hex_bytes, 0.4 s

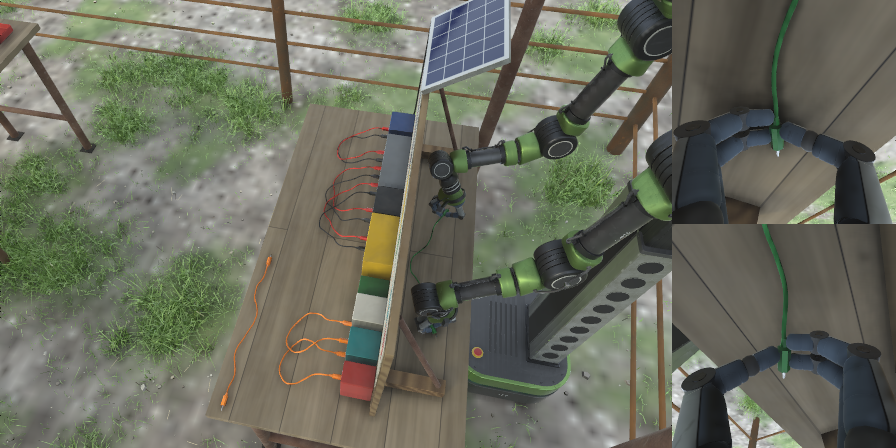R 384 1368 959, -4 100 2, -83 -4 56, 6, tips 0 -12 127, 12 10 130, -12 11 130. L 309 1407 561, -4 100 -1, 98 4 19, 6, tips 0 4 126, 12 -18 130, -12 -19 130. Base. Camera 2248, 0 83 56, 100 0 0

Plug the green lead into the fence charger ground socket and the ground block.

7F37FE7FC800800800FFF8008008008008008008008008007FD8097F8800800800FFF800800800800800800800800800800800800
